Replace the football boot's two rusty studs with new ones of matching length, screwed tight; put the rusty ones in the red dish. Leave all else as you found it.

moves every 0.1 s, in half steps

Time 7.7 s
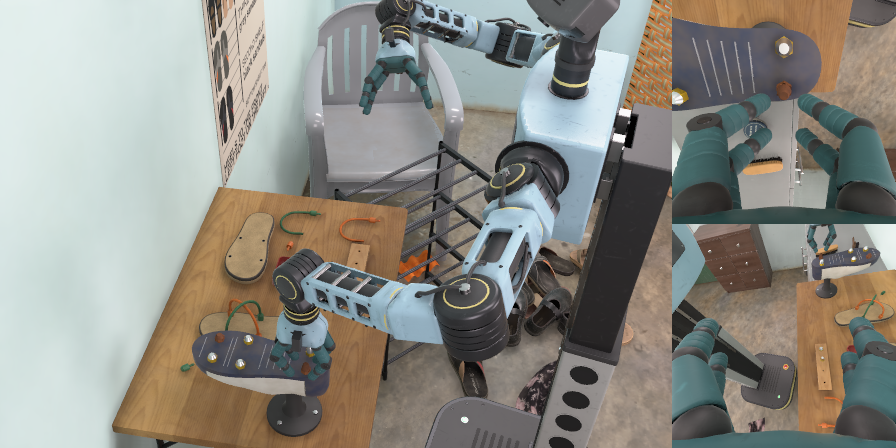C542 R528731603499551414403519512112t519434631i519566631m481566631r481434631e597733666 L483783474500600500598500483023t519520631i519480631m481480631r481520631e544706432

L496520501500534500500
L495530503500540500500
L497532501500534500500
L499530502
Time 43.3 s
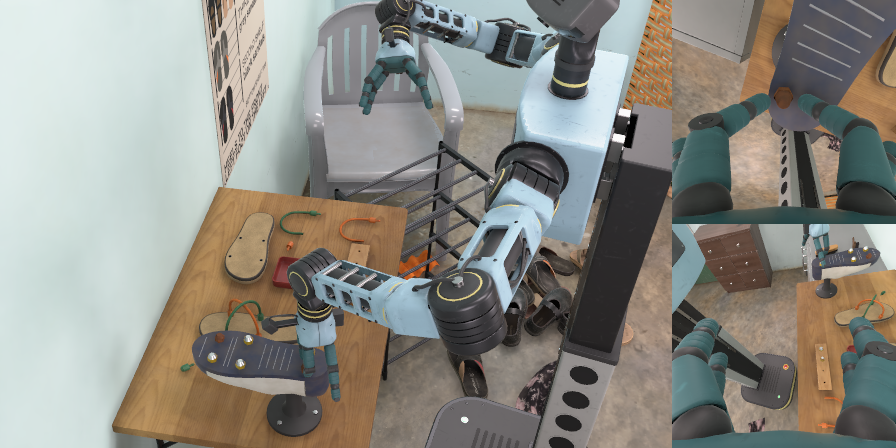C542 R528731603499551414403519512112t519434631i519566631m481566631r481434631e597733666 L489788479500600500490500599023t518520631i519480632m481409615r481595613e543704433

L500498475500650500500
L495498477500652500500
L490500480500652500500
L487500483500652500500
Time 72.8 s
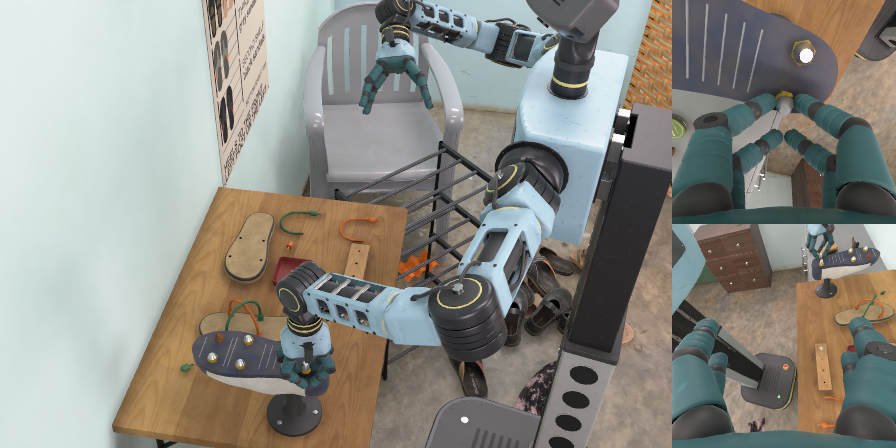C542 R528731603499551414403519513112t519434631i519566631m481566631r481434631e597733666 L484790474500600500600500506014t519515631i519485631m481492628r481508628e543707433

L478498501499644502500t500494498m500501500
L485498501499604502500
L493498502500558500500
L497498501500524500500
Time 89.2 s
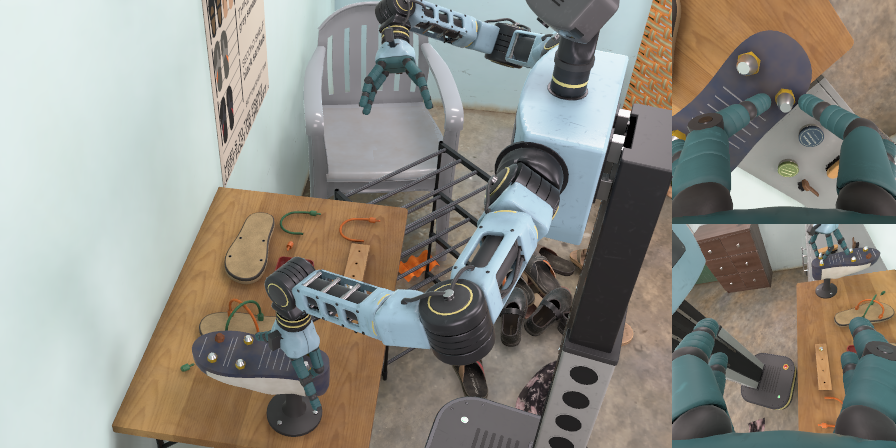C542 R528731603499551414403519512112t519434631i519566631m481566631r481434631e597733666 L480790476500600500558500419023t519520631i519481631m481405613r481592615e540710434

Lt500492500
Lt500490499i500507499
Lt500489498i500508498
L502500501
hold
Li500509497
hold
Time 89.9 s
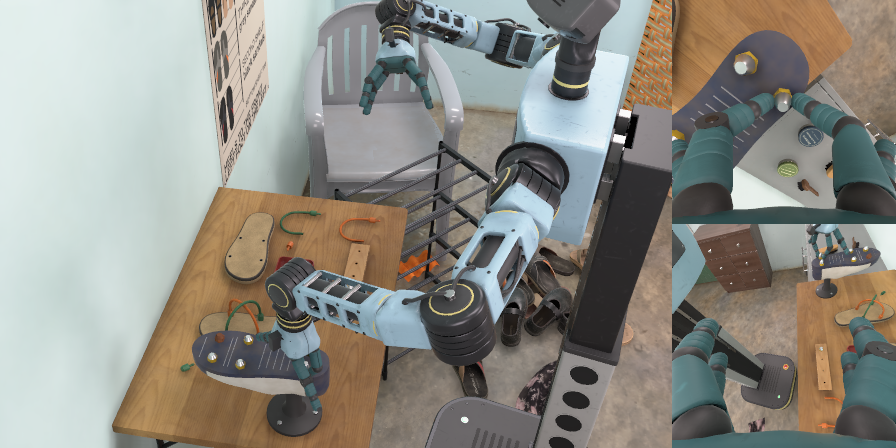C542 R528731603499551414403519512112t519434631i519566631m481566631r481434631e597733666 L480789475500600500558500419014t519514633i519484632m481405613r481592615e540710434

hold
L499500510500548500500
L496500518500598500500
L496500524500638500500
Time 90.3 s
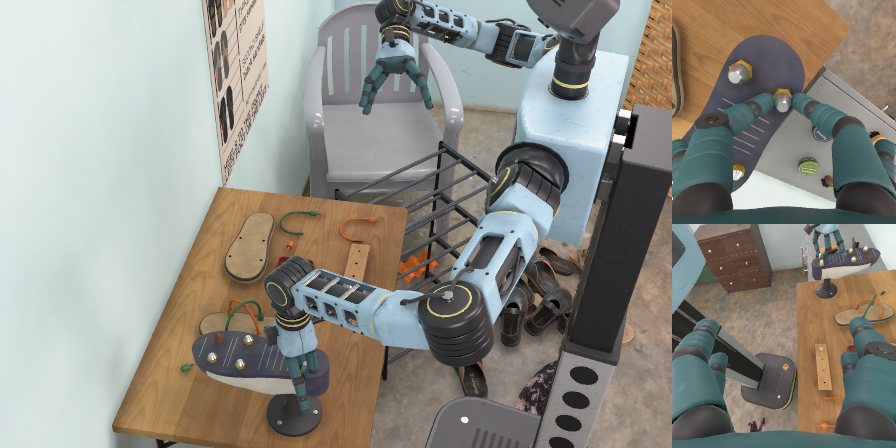C542 R528731602499551414403519513112t519434631i519566631m481566631r481434631e597733666 L480789476500600500531500405014t519513633i519484632m481405613r481592615e540711435

L499500527500654500500
L505500529500658500500
L512500527502660501500
L517500525502660501500
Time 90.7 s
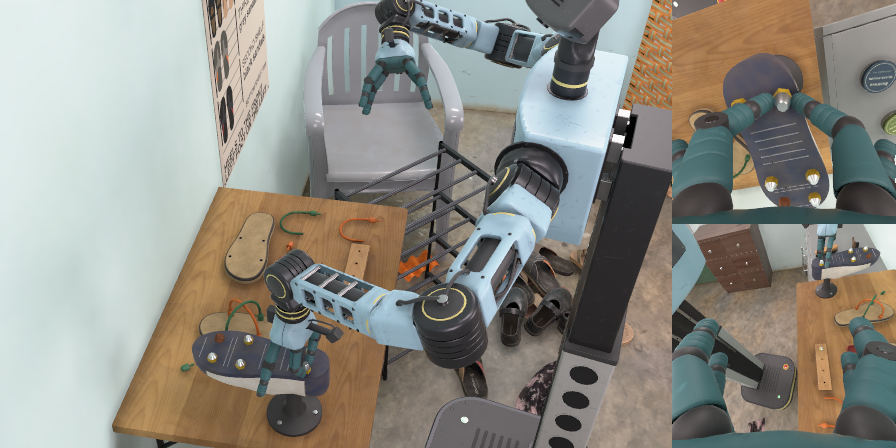C542 R528731603499551414403519513112t519434631i519566631m481566631r481434631e597733666 L479789480500600500457500410014t519513633i519484632m481405613r481592615e538714436

L523500520500662500500
L527500515499662502500
L528500509500660500500
L530500504500660500500
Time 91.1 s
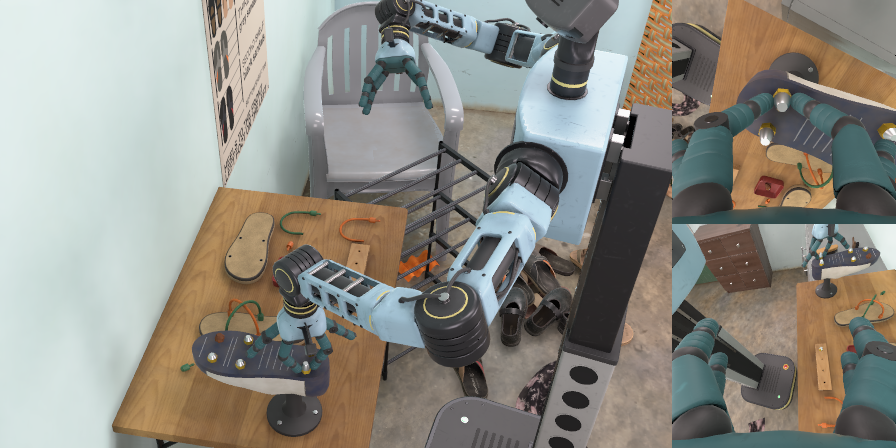C542 R528731603499551414403519512112t519434631i519566631m481566631r481434631e597733666 L483789483500600500401500488014t519513633i519484632m481405613r481592615e539713435

L530500497500660500500
L528500490500660500500
L526500485500660500500
L521500480500658500500
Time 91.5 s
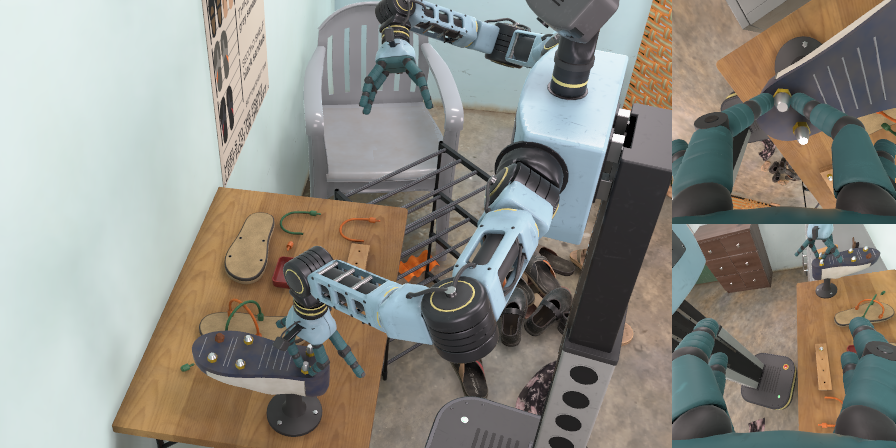C542 R528731603499551414403519512112t519434631i519566631m481566631r481434631e597733666 L487790482500600500429500570014t519513633i519484632m481405613r481592615e541709434

L516500476500658500500
L511500472500658500500
L505500472500660500500
L499500472500660500500e508494494
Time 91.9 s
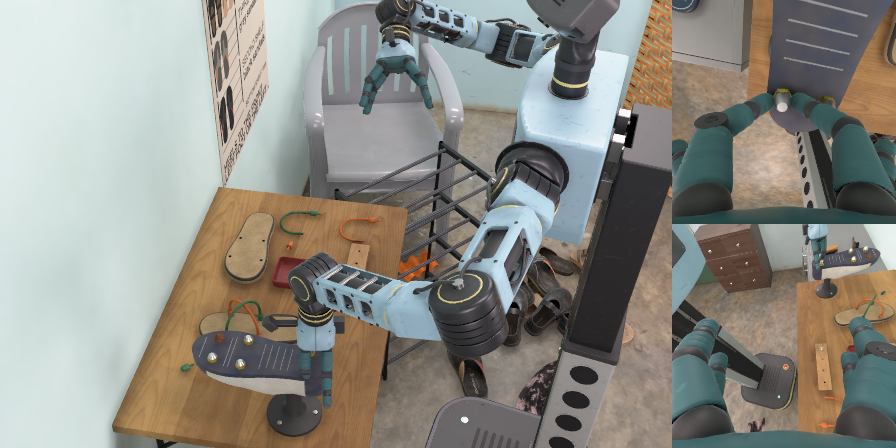C542 R528731603499551414403519512112t519434631i519566631m481566631r481434631e597733666 L489790478500600500509500600014t519513633i519484632m481405613r481592615e543705433

L492500472500660500500
L487500477500660500500
L482498479498660499500
L478500484498658499500
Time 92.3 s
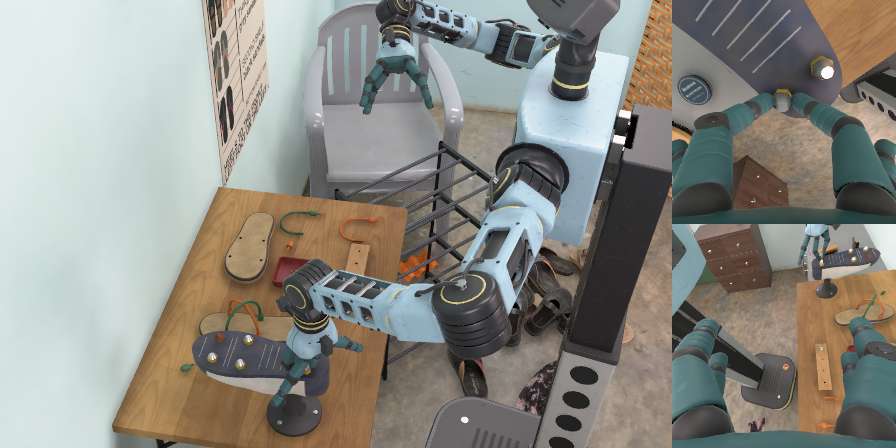C542 R528731603499551414403519512112t519434631i519566631m481566631r481434631e596734666 L487789474500600500583500555014t519513633i519484632m481405613r481592615e544704433

L476500490499660502500
L474500496499660502500
L476498503500652500500
L482500504500610500500
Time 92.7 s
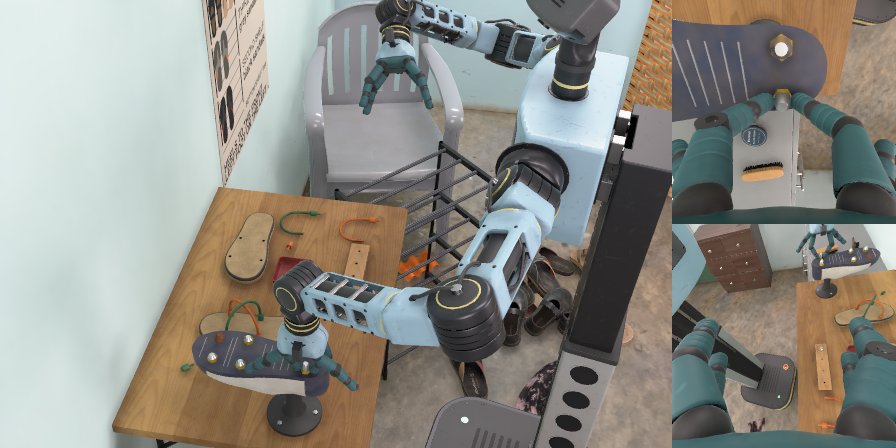C542 R528731603499551414403519513112t519434631i519566631m481566631r481434631e596734666 L483790473500600500596500472014t519513633i519484632m481405613r481592615e542707433

hold
hold
hold
hold
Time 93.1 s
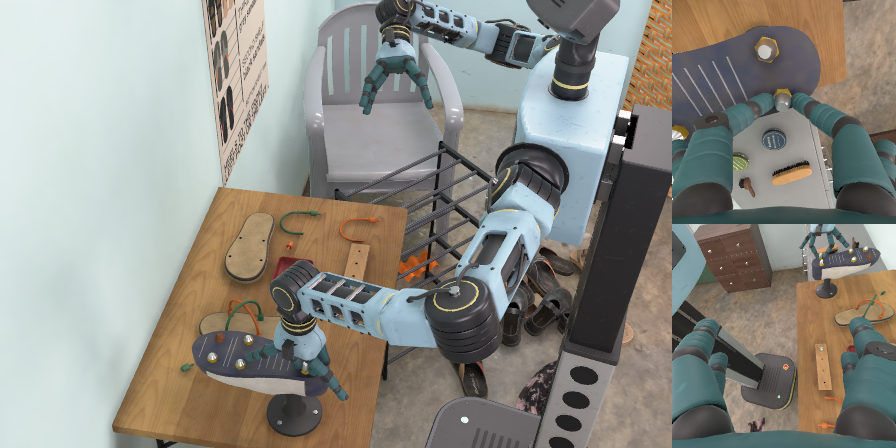C542 R528731603499551414403519512112t519434631i519566631m481566631r481434631e596734666 L482790474500600500590500456014t519513633i519484632m481405613r481592615e542708433

hold
Lt500506499i500495500
Lt500505498
Lt500505498
Lt500507499
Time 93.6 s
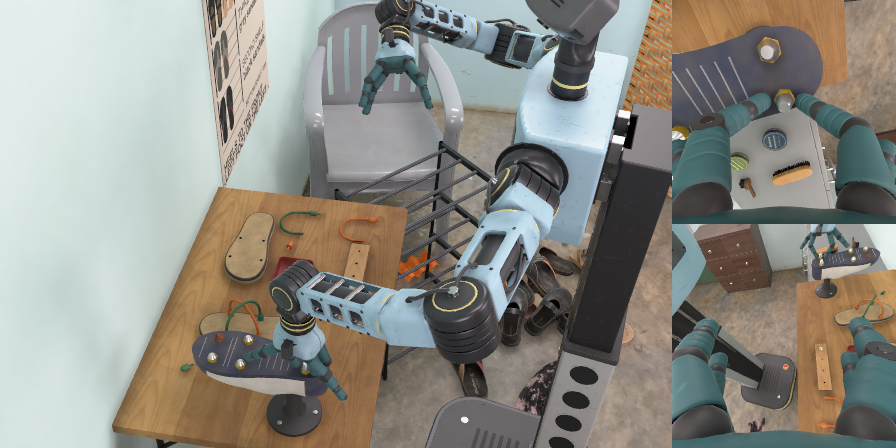C542 R528731603499551414403519513112t519434631i519566631m481566631r481434631e596734666 L482790474500600500590500456022t519518631i519480632m481405613r481592615e542708434

Lt500505500i500500499
Lt500502500
Lt500499500i500501499
Lt500498500
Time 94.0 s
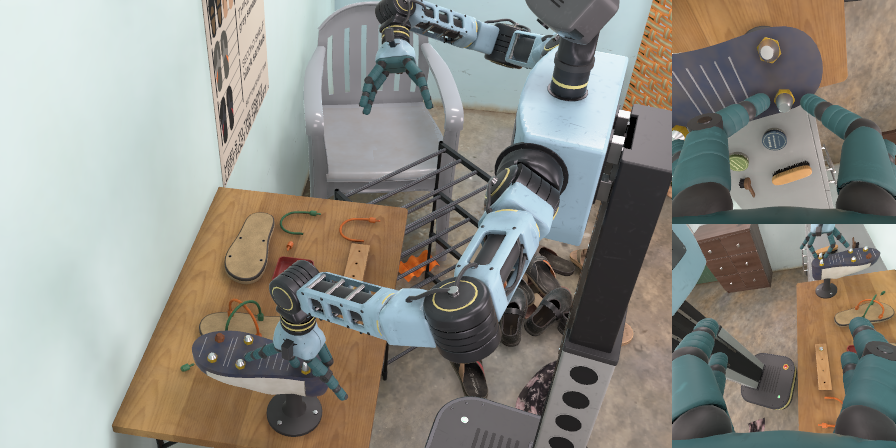C542 R528731603499551414403519513112t519434631i519566631m481566631r481434631e597734666 L482790474500600500590500456026t519522631i519480631m481405613r481592615e542708434

L502498501t500498500
hold
hold
L511492497500452500500
L518486497500402500500
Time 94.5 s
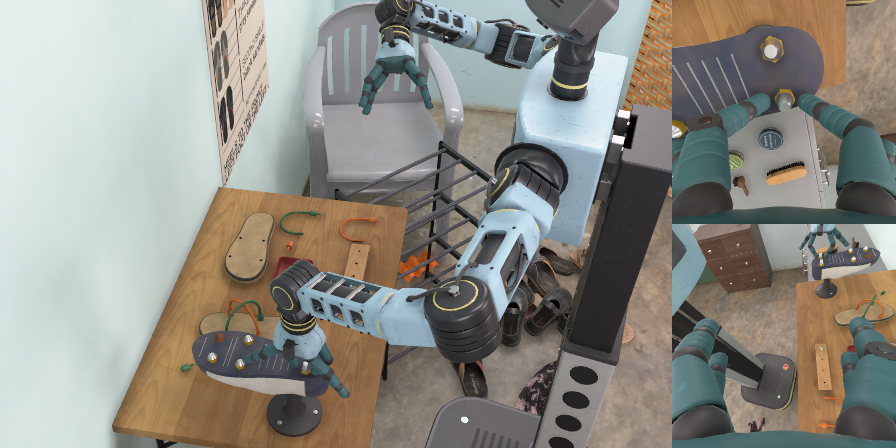C542 R528731603499551414403519512112t519434631i519566631m481566631r481434631e597734666 L482789474500600500594500467024t519520631i519480631m481405613r481592615e542708433

L526486498500362500500
L527488503500348500500
L527494507500342500500
L525496513500342500500
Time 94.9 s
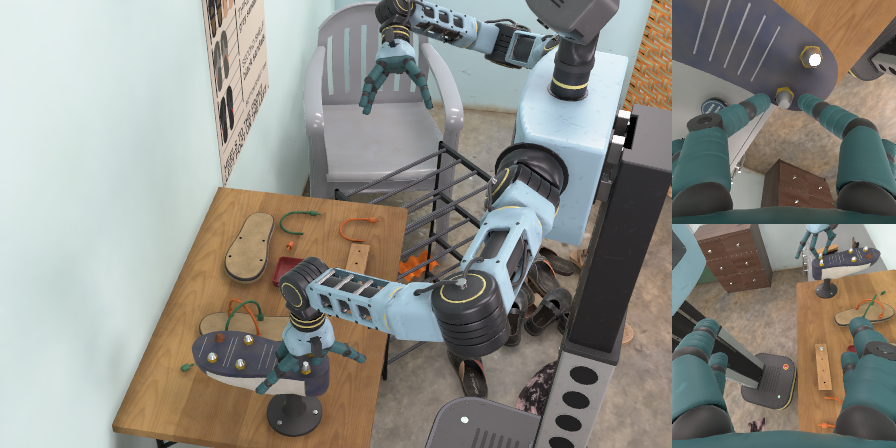C542 R528731603499551414403519512112t519434631i519566631m481566631r481434631e597734666 L486788474500600500593500538024t519520631i519480631m481405613r481592615e544704433

L522498518500340500500
L518498521500340500500
L511498523500340500500
L506498525500340500500
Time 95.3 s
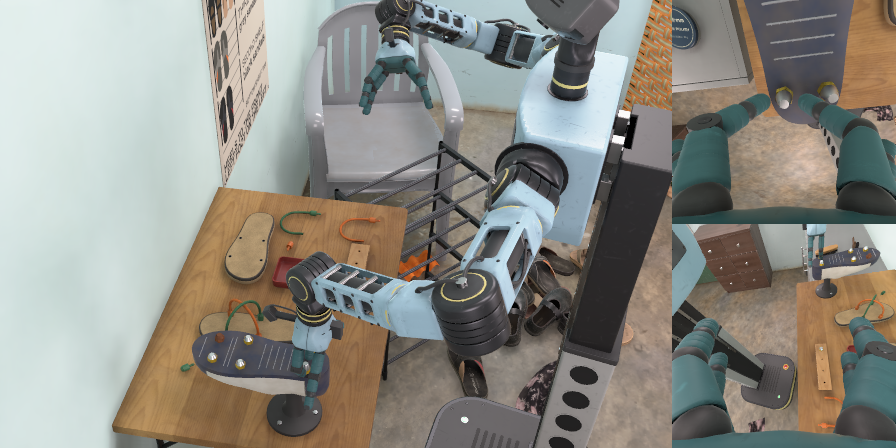C542 R528731603499551414403519512112t519434631i519566631m481566631r481434631e597734666 L489788477500600500518500598024t519520631i519480631m481405613r481592615e544703433

L502498526500340500500
L496500524500340500500
L491500522500340500500
L487500519500340500500
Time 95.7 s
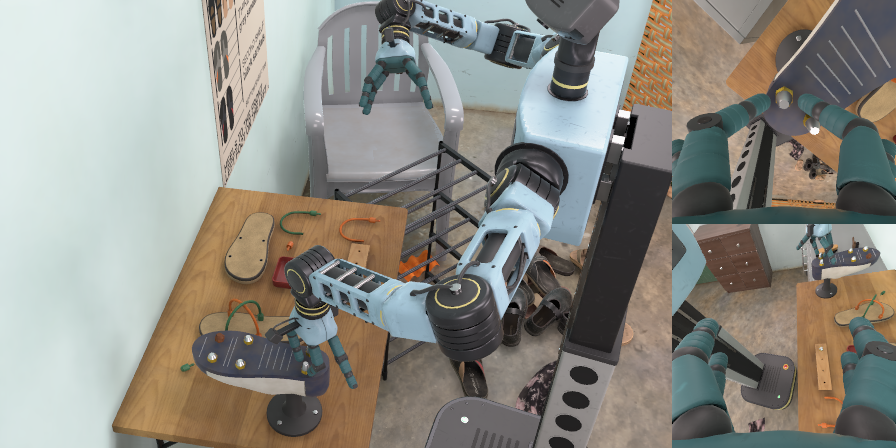C542 R528731603499551414403519512112t519434631i519566631m481566631r481434631e597734666 L488788481500600500443500582024t519520631i519480631m481405613r481592615e542707433

L482498515500340500500
L479498512500340500500
L477498505499340502500
L477498501499340502500e485514506
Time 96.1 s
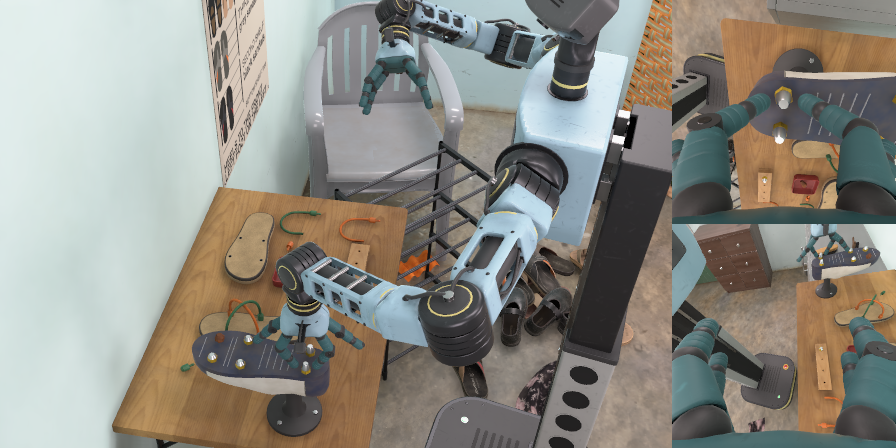C542 R528731603499551414403519513112t519434631i519566631m481566631r481434631e597734666 L484788483500600500400500496024t519520631i519480631m481405613r481592615e540711434

L478498495499340502500
L480498489500340500500
L484500484500340500500
L488500479500340500500
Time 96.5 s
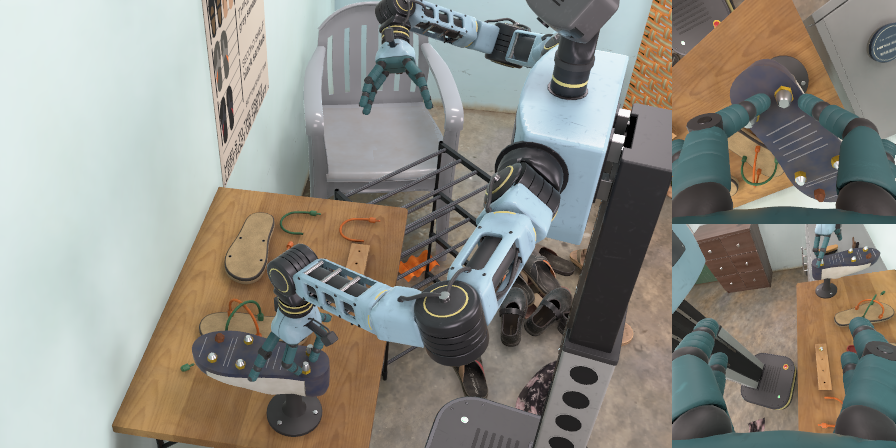C542 R528731603499551414403519512112t519434631i519566631m481566631r481434631e597733666 L480788481500600500440500420024t519520631i519480631m481405613r481592615e539712435

L493500477500340500500
L497502476500342500500
L502508475500342500500
L508512477500348500500
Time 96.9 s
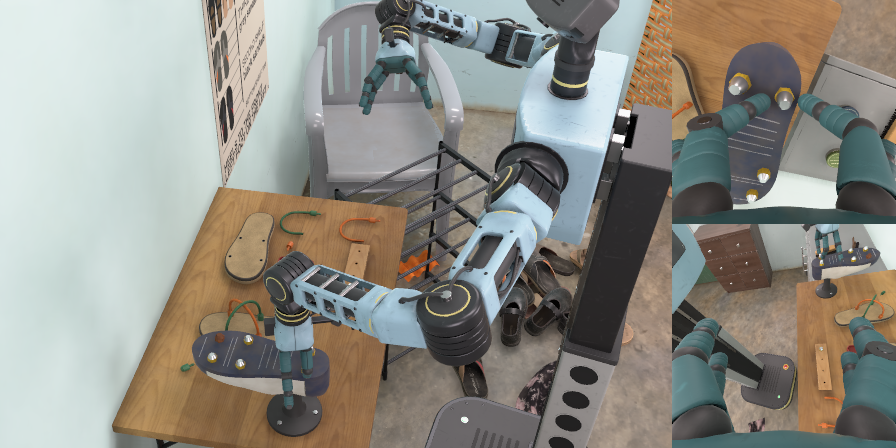C542 R528731603499551414403519512112t519434631i519566631m481566631r481434631e597733666 L479789477500600500524500403024t519520631i519480631m481405613r481592615e539711435

L508510484500390500500
L507504492500438500500
hold
hold
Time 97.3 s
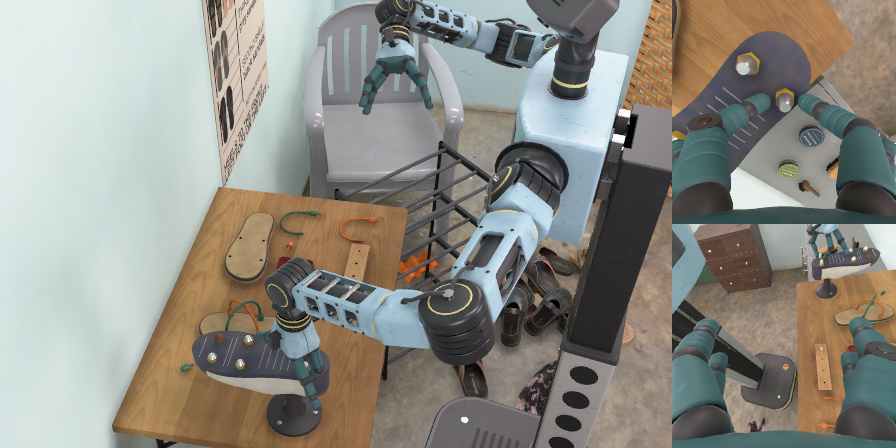C542 R528731603499551414403519512112t519434631i519566631m481566631r481434631e597733666 L480790475500600500558500418024t519520631i519480631m481405613r481592615e540710434

hold
hold
Lt500492500i500505500
hold
Lt500491500i500505500
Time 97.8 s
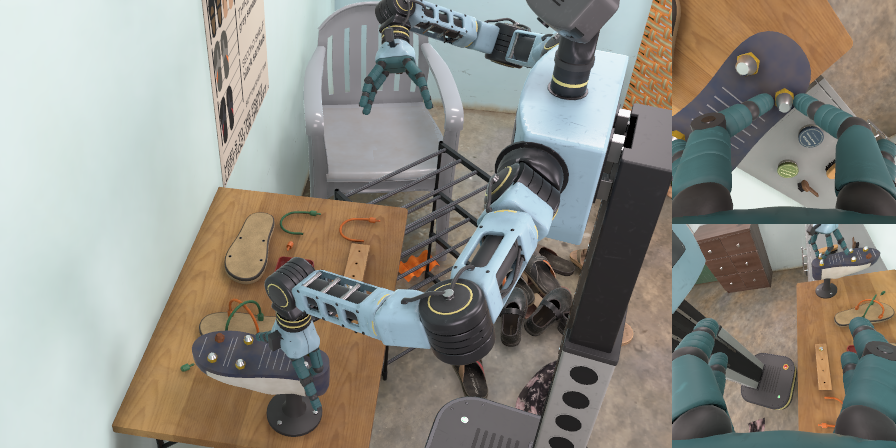C542 R528731603499551414403519512112t519434631i519566631m481566631r481434631e597733666 L480790475500600500558500419016t519515632i519484631m481405613r481592615e540710434

Lt500491499i500506499
Lt500490498i500506499
Lt500490498i500507499
L501500503
hold
Li500508498
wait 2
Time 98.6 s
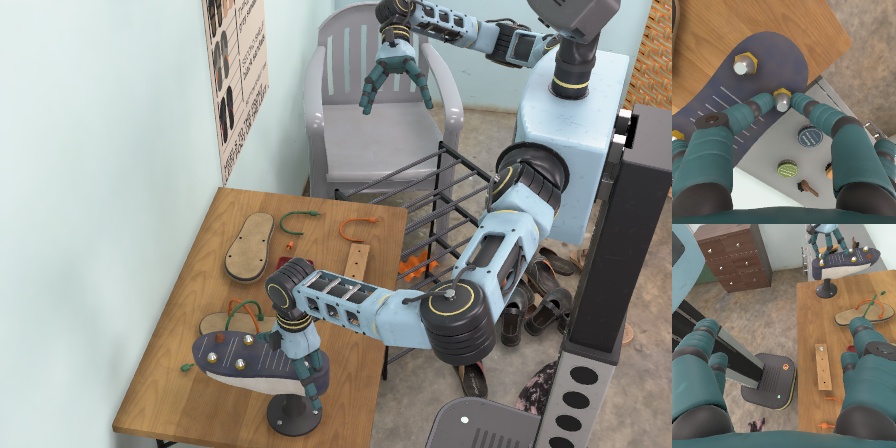C542 R528731603499551414403519512112t519434631i519566631m481566631r481434631e597733666 L480789475501600500558500419013t519513633i519484632m481405613r481592615e540710434

L497500509499548502500
L494502517499598502500
L494502525499638502500
L499502529500654500500
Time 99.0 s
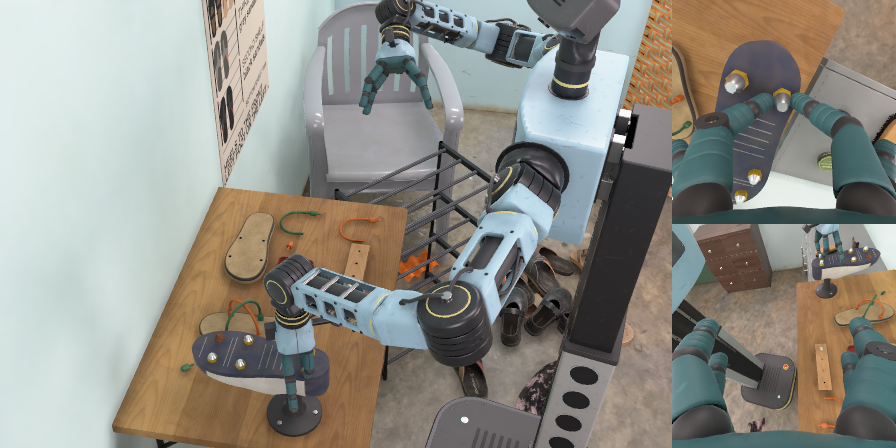C542 R528731602499551414403519513112t519434631i519566631m481566631r481434631e597733666 L479789477500600500511500401013t519513633i519483632m481405613r481592615e539711435

L505502529500658500500
L511502529500660500500
L517500525502660501500
L522500522502660501500
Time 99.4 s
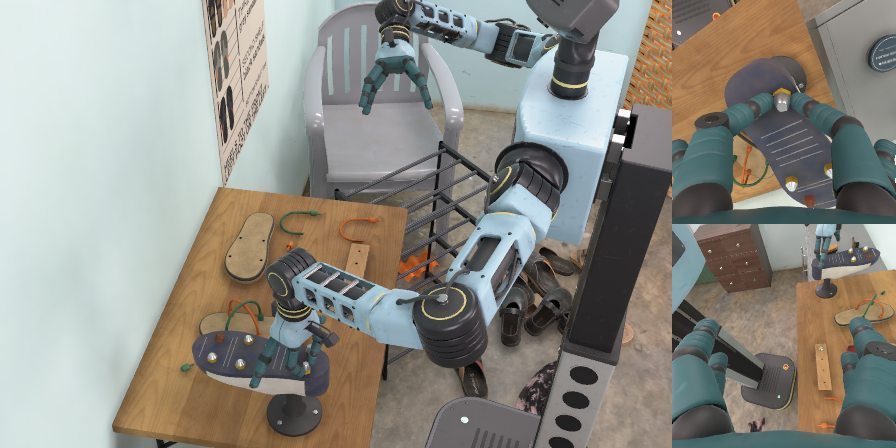C542 R528731603499551414403519513112t519434631i519566631m481566631r481434631e597733666 L480789481500600500430500428013t519513633i519483632m481405613r481592615e538713436

L526500517500662500500
L530502512500662500500
L532502504500662500500
L532502498500660500500
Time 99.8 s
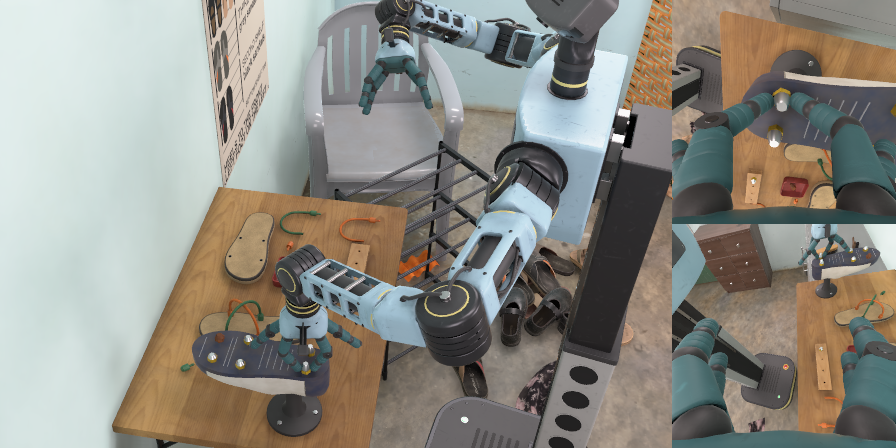C542 R528731603499551414403519512112t519434631i519566631m481566631r481434631e597733666 L484789483500600500400500499013t519513633i519483632m481405613r481592615e539712435

L530502491500660500500
L528502486500660500500
L523502480500660500500
L518500477501662498500
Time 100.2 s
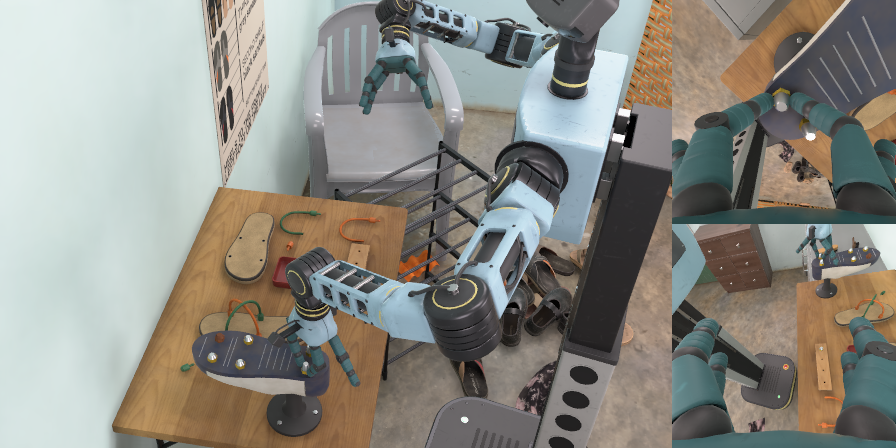C542 R528731603499551414403519512112t519434631i519566631m481566631r481434631e597733666 L487789482499600500436499577013t519512633i519483632m481405613r481592615e542708433

L513500473499662497500
L508502471498662499500
L501502471500660500500
L494502473500660500500
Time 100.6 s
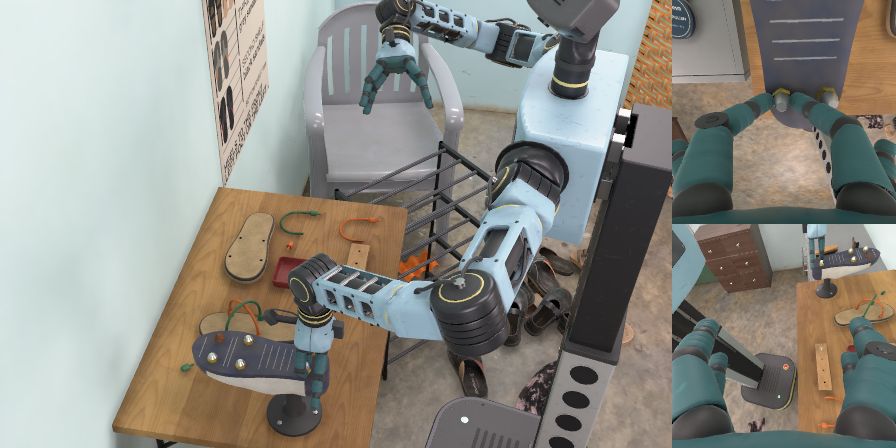C542 R528731603499551414403519512112t519434631i519566631m481566631r481434631e597733666 L489789478500600500520500598013t519512633i519483633m481405613r481592615e544704433

L487502475500660500500
L482502477498660499500
L478502482498660499500
L477502488500660500500
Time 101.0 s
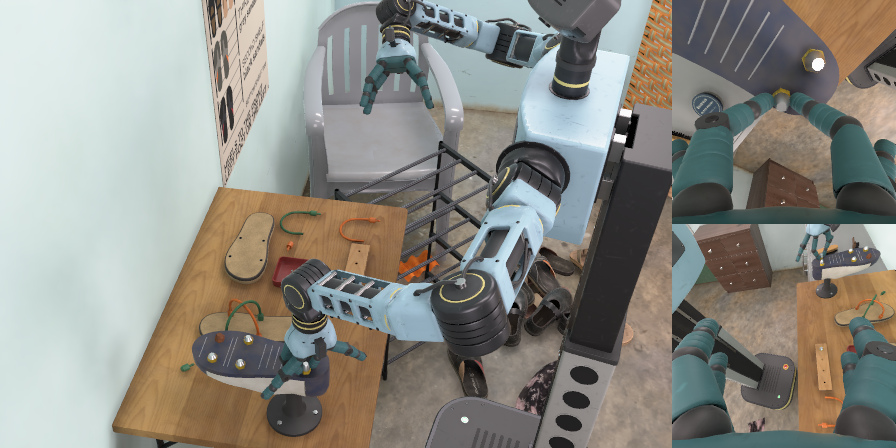C542 R528731603499551414403519512112t519434631i519566631m481566631r481434631e597733666 L487789474500600500588500547013t519512633i519484632m481405613r481592615e543704433

L473502493500662500500
L475502500499654502500
L480502502499612502500
L489502503499564502500
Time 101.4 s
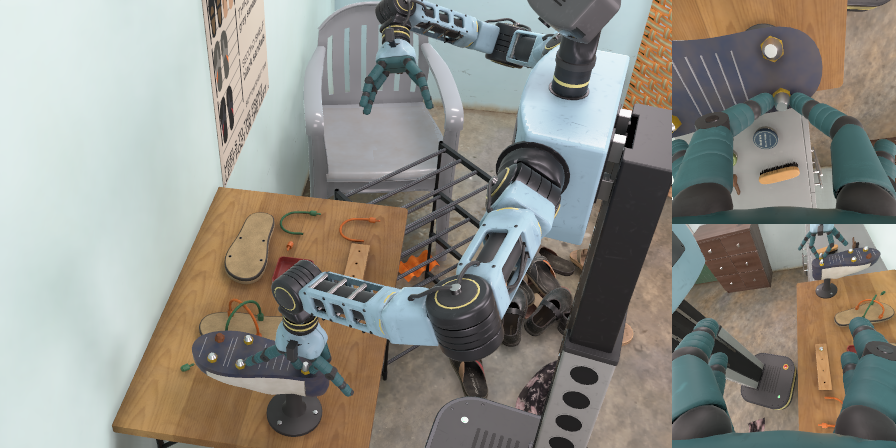C542 R528731603499551414403519512112t519434631i519566631m481566631r481434631e597733666 L483789474500600500594500466013t519512633i519484632m481405613r481592615e542707433

hold
hold
hold
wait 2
Lt500506499i500497500
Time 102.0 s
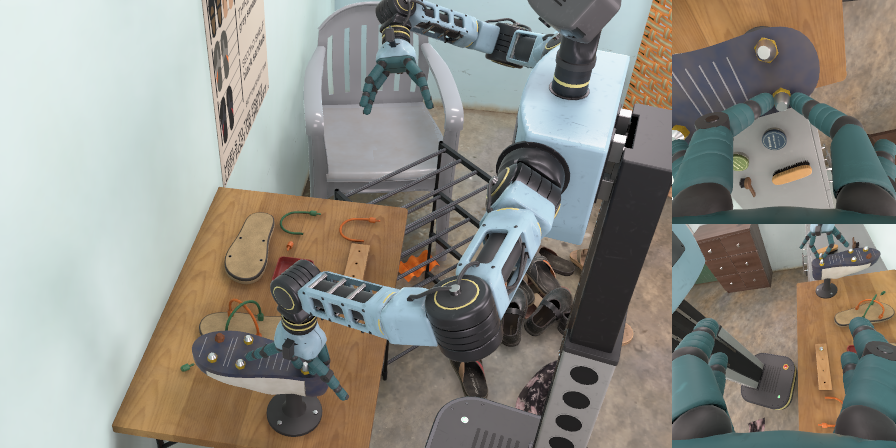C542 R528731603499551414403519512112t519434631i519566631m481566631r481434631e597733666 L482789474500600500590500456013t519512633i519484632m481405613r481592615e542707434

Lt500505498i500496500
Lt500505498i500495500
Lt500505498i500497500
Lt500507499i500501500
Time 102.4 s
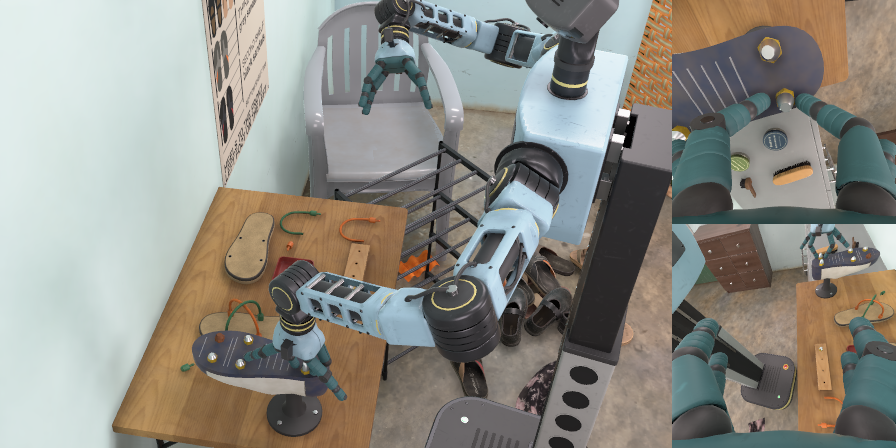C542 R527731603499551414403519513112t519434631i519566631m481566631r481434631e597733666 L482790474500600500590500456023t519518631i519480632m481405613r481592615e542708434

Lt500508501
Lt500503501i500501499
Lt500498501
Lt500496500
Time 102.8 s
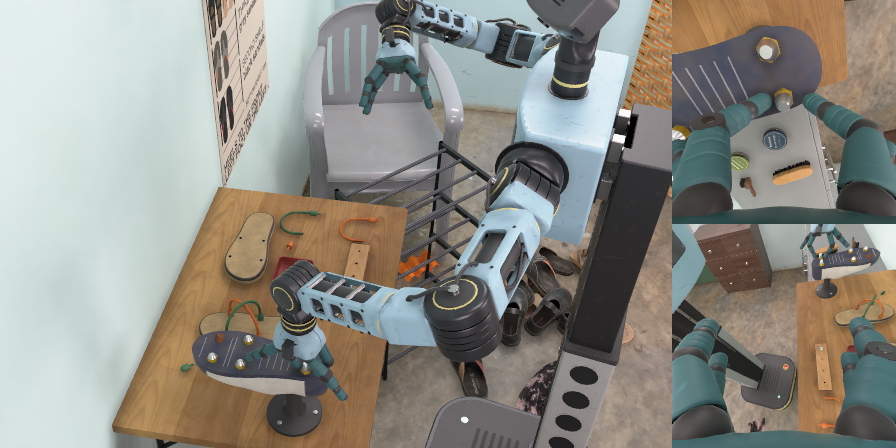C542 R528731603499551414403519513112t519434631i519566631m481566631r481434631e597733666 L482790474500600500590500456027t519524632i519481632m481405613r481592615e542707434

L502498501t500496500
hold
hold
hold
L511492499500450500500
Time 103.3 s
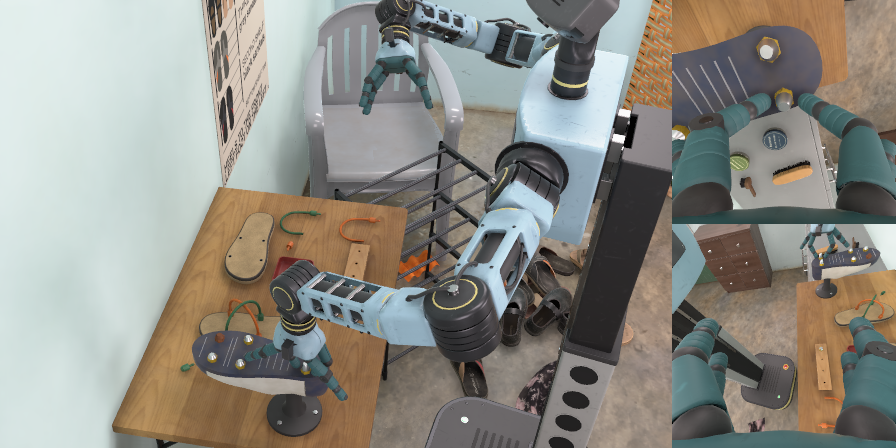C542 R528731603499551414403519512112t519434631i519566631m481566631r481434631e597733666 L482790474500600500590500456023t519520632i519481632m481405613r481592615e542707434

L518488497500400500500
L526486498500362500500
L527488501500348500500
L527492507500344500500
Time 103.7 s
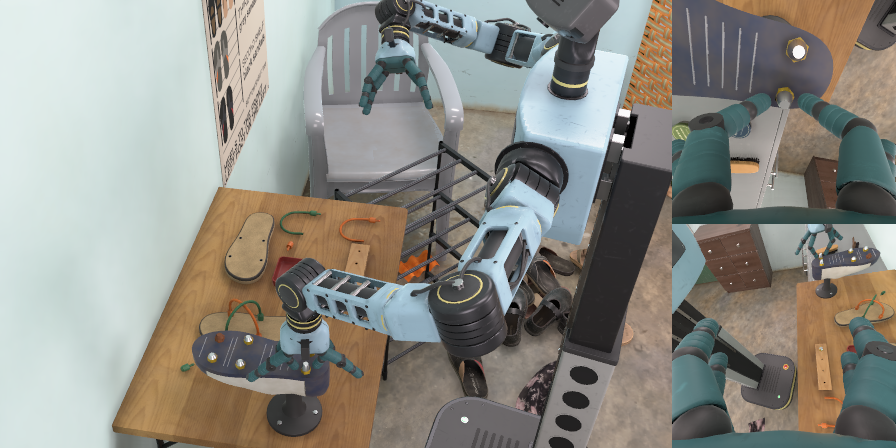C542 R528731603499551414403519512112t519434631i519566631m481566631r481434631e597733666 L485788474500600500599500517023t519520632i519481632m481405613r481592615e543704433

L525496513500342500500
L522498518500340500500
L518500521502340501500
L511498523502340501500
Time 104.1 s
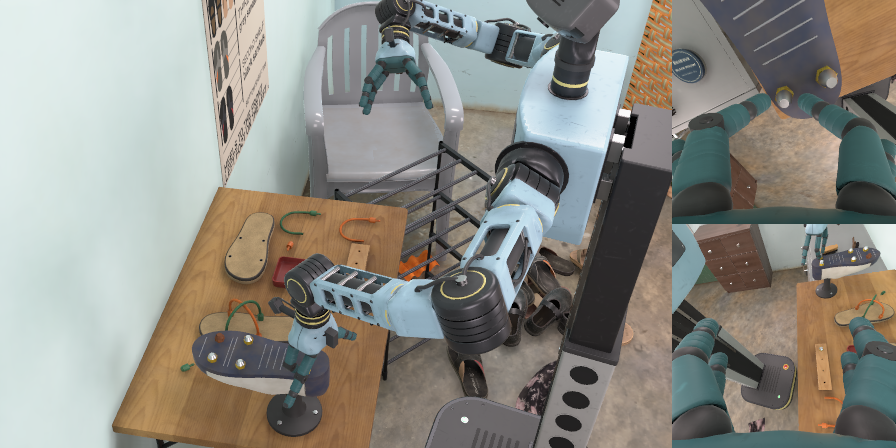C542 R528731603499551414403519512112t519434631i519566631m481566631r481434631e597733666 L488788476500600500549500587023t519520632i519481632m481405613r481592615e544702433

L508498526502342501500
L502498526500342500500
L496500524500342500500
L491500522500340500500
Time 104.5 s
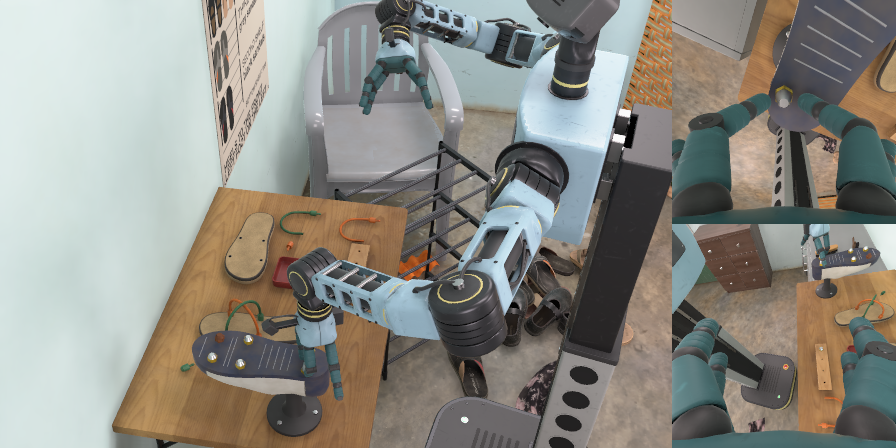C542 R528731603499551414403519512112t519434631i519566631m481566631r481434631e597733666 L489788479500600500475500597023t519520632i519481632m481405613r481592615e543705433

L485498520500340500500
L482498515500340500500
L481498513500342500500
L479500506500342500500
